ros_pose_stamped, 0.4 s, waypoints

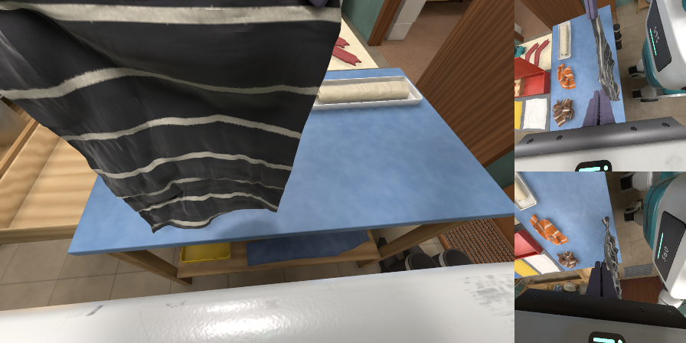R 321 -64 1210, 19 42 -88, -91 42 0, 2. L 317 171 1210, 21 -45 -87, -98 -5 -21, 2. Base. Head -5 56. Camera 141 -6 1252, 56 -5 -83, -9 -100 0
right_pose: {position: {x: 0.3206, y: -0.0639, z: 1.2101}, orientation: {x: -0.525, y: 0.816, z: 0.130, w: 0.202}}
right_gripper: {position: 0.0018}
left_pose: {position: {x: 0.3170, y: 0.1711, z: 1.2098}, orientation: {x: 0.682, y: -0.684, z: 0.243, w: 0.087}}
left_gripper: {position: 0.0025}
base: {forward: 0.0000, left: 0.0000, turn_left: 0.000}
head: {pan: -0.087, tilt: 0.977}

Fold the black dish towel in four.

right_pose: {position: {x: 0.3206, y: -0.0641, z: 1.2102}, orientation: {x: -0.526, y: 0.816, z: 0.129, w: 0.202}}
right_gripper: {position: 0.0007}
left_pose: {position: {x: 0.3170, y: 0.1713, z: 1.2099}, orientation: {x: 0.682, y: -0.684, z: 0.243, w: 0.087}}
left_gripper: {position: 0.0052}
